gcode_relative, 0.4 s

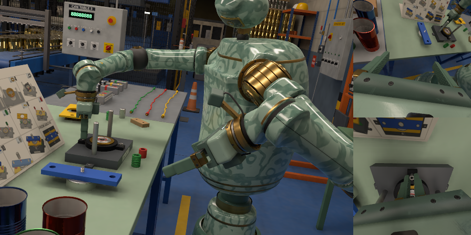R 537 -95 61, -2 0 -100, -2 -100 0, 11. L 309 462 215, 59 -55 -59, -60 -79 14, 110. Base. Camera 466 1118 470, -19 -95 -25, -98 16 13

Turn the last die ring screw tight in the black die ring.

T1 G91 G1 X-0.8 Y0.6 Z-0.2 A-0.6 B-0.3 C-46.3 S8.0
